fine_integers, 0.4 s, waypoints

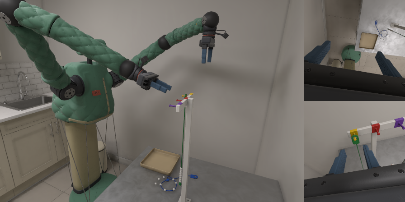R 839 -240 503, 94 8 -34, 9 -100 0, 42. L 908 117 609, 0 0 -100, 0 -100 0, 110. Camera 1167 -895 657, -50 82 -28, 85 52 1
83895,-24002,50285,-25301,-1062,-17680,4166,90807,11724,60861,-31398,-2,21,11000

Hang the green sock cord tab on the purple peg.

91454,-23731,46678,-25294,-1061,-17678,4166,90954,11601,60775,-31391,1,35,11000
